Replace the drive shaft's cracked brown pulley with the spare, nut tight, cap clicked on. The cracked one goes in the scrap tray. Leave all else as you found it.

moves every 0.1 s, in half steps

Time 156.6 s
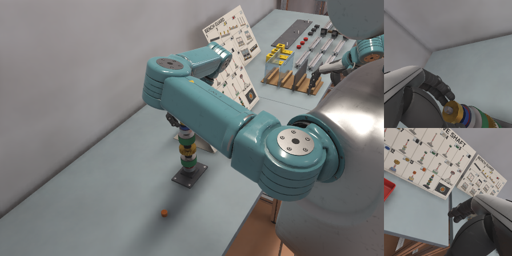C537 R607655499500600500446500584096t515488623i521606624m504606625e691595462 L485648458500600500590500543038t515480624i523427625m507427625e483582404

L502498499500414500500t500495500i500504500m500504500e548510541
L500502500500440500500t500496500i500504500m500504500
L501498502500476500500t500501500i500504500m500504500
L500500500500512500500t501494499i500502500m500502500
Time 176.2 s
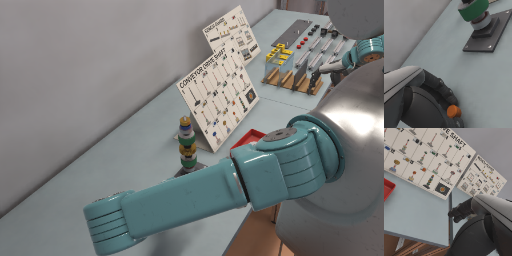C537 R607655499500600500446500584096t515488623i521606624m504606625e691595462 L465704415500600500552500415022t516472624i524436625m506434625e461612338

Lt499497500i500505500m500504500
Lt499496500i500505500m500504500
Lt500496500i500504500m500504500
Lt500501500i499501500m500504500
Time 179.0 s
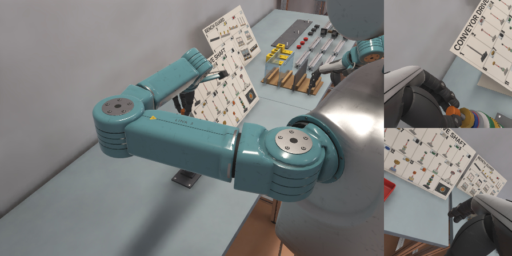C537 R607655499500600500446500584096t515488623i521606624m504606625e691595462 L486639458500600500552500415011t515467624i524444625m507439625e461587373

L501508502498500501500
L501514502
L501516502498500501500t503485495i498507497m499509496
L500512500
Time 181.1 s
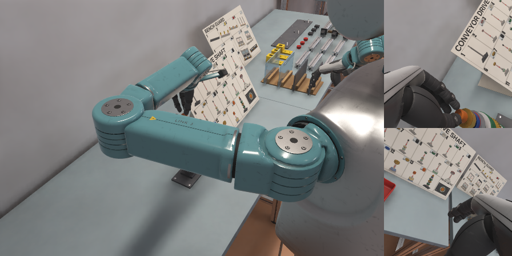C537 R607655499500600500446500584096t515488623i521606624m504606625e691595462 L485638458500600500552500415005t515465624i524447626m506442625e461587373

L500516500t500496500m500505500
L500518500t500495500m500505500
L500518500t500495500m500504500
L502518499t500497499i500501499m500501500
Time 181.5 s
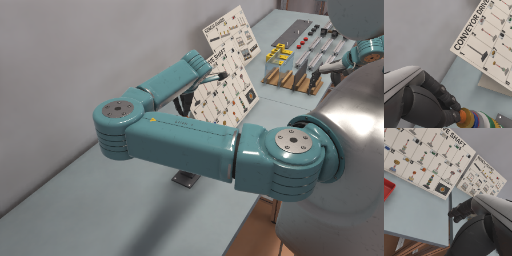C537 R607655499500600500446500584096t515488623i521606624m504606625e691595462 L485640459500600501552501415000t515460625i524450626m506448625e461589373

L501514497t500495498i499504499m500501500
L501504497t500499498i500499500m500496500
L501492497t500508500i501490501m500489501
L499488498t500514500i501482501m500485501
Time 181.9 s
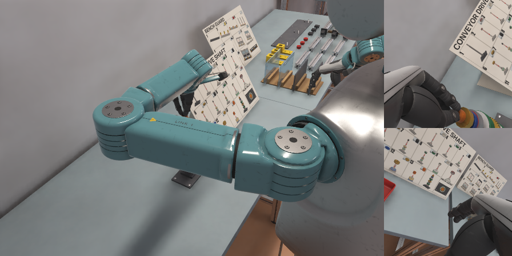C537 R607655499500600500446500584096t515488623i521606624m504606625e691595462 L485640459500600500552500415000t515460624i524449626m506447624e461588373

Lt500513501i500483500m500488501
Li499491499
L501502502e501492502
L501510502
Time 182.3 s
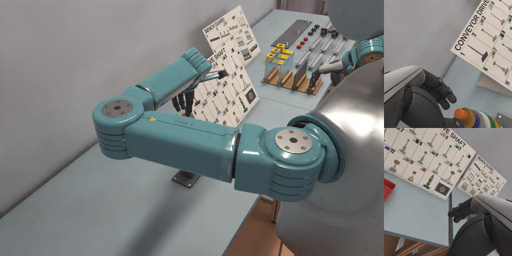C537 R607655499500600500446500584096t515488623i521606624m504606625e691595462 L485638458500600500552500415026t515474625i524432625m506432626e461587373

L500518500t500494500i500503500m500504500
L500526500t500493500i500504500m500506500
L500524500i500504500m500506500
L500516500i500505500m500506500
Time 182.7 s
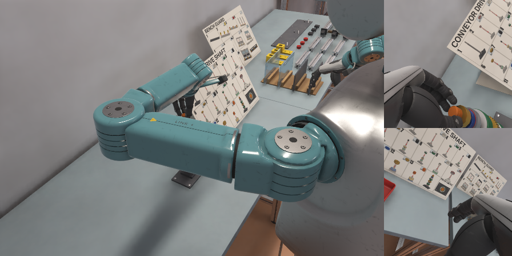C537 R607655499500600500446500584096t515488623i521606624m504606625e691595462 L485643458500600500552500415018t515469625i524436625m506438626e461589373

Lt500500499i500505500m500506499
Li500505500m500501499
Li500505500
Lt501492498i500502499m500504498
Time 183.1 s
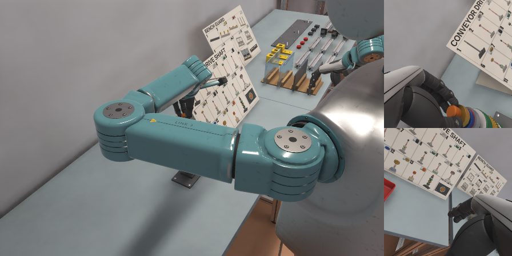C537 R607655499500600500446500584096t515488623i521606624m504606625e691595462 L485643459500600500552500415015t515470624i524441626m506440625e461590373

Lt501486497i499503498m500507498
L500496500i499503498
L500492500t501487496i499505498
Lm499507497
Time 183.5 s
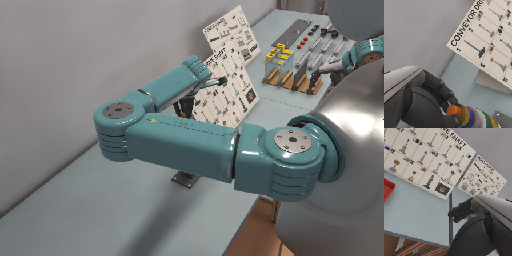C537 R607655499500600500446500584096t515488623i521606624m504606625e691595462 L485643458500600500552500415012t515467624i524440625m506441626e461589373

Lt502486496i498507498m499508497
Lt502484495i498508497m500509496
Lt502483494m500509496
hold
Lt501491498i499504499m499505498
L501498502t500500501i500500501m499500500
L500500500t500501500i500499500m500499500
L500502500t500501500i500498500m500498500
L500490500t500501499i500497500m500498500
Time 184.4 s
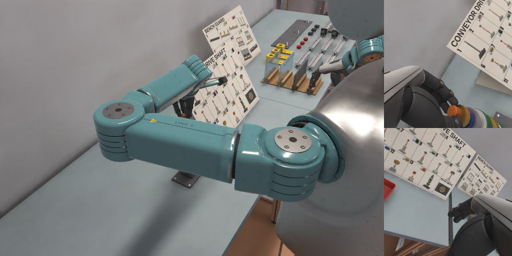C537 R607655499500600500446500584096t515488623i521606624m504606625e691595462 L485643458500600500552500415016t514470625i524439625m506440626e461589373

L500468500t500502500i500497500m500497500
L504446491t501508500i500492500m500490500
L507434474t501513500i500487500m501485500
L513436449t500516500i500483500m501483500e493468467
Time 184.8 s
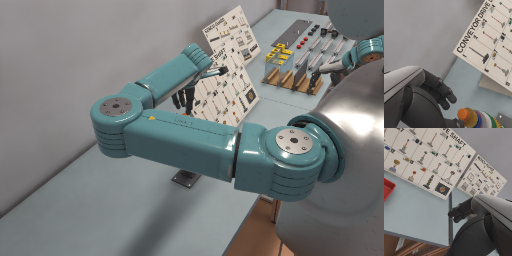C537 R607655499500600500446500584096t515488623i521606624m504606625e691595462 L486633456500600500552500415033t515477625i524430626m506430626e461585371

L520448420t500517500i500482500m500483500e488468444
L526468400t500513500i500486500m500486500
L530488391
L527498402m500497499
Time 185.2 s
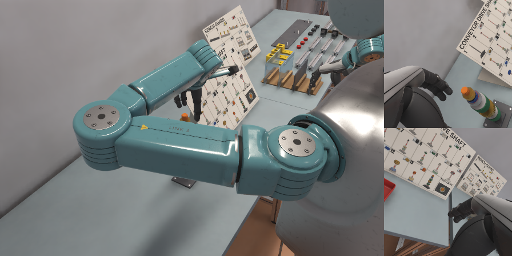C537 R607655499500600500446500584096t515488623i521606624m504606625e691595462 L491625437500600501552501415068t515494625i524411626m506411626e458581357

L521500425
L513498454
hold
L500500496
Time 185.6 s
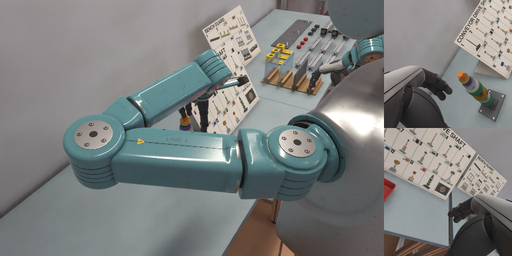C537 R607655499500600500446500584096t515488623i521606624m504606625e691595462 L494625426500600501552501415070t515496625i524411626m506411625e457582350

hold
hold
hold
hold
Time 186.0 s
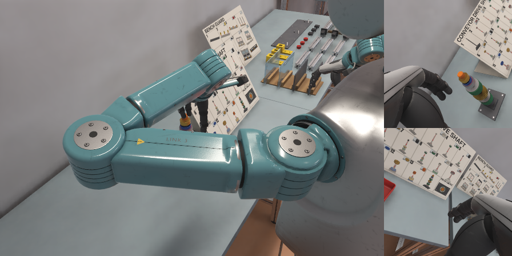C537 R607655499500600500446500584096t515488623i521606624m504606625e691595462 L494625426500600500552500415070t515496625i524411626m506411625e457582350

hold
hold
hold
hold
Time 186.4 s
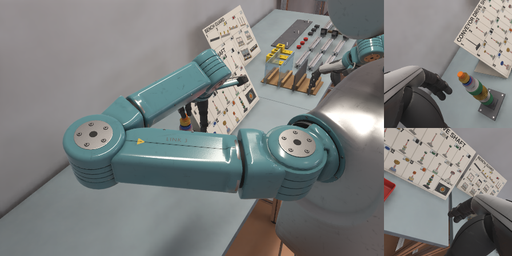C537 R607655499500600500446500584096t515488623i521606624m504606625e691595462 L494625426500600500552500415070t515496625i524411626m506411625e457582350

done
